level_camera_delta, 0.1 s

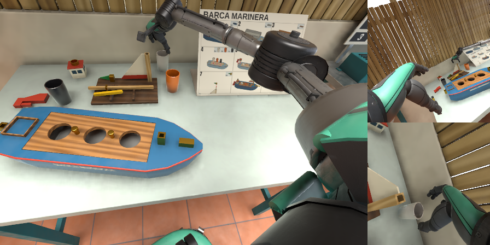R -67 340 685, 21 90 38, -68 -14 72, 76, tips 15 1 124, 24 92 125, 6 92 125, -10 40 66, -21 40 59. L -508 122 -37, 34 74 57, -3 62 -78, 96, tips 15 12 123, 21 -106 124, 4 -106 125, -13 -107 122, -28 -104 102. Base. Head -32 43. Camera 463, 6 77 64, 100 -8 0

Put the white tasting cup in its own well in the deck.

R503522502500500500501t500500500i500500500m500500500r500500500l499500499 L500500500t500500500i500500500m500500500r500500500l500500500 B500500500 E501500
